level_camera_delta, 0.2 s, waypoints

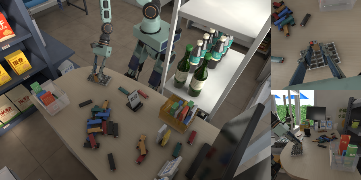R -238 806 787, -26 76 -60, -92 0 39, 28. Base. Camera 866, 0 77 63, 100 0 0

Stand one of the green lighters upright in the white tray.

R503491506500500500500 B500500500
